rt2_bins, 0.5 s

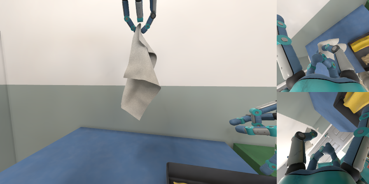R 433 -183 223, 31 89 -34, -94 35 5, 34, tips 0 -28 123, 98 0 106, 0 20 123, 17 0 79. L 495 55 479, 68 0 -73, 7 -100 6, 1, tips 0 5 121, 98 0 107, 0 -9 123, 17 0 79. Base. Head 9 6. Camera 167 14 325, 98 15 -10, 15 -99 0

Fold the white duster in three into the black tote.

0 139 163 133 188 107 145 186 128 128 128 128 128 128 128 128 128 128 128 128 129 117 135 128 128 128 255 128 128 128 128 128 128 128 128 128 128 128 128 128 128 128 128 128
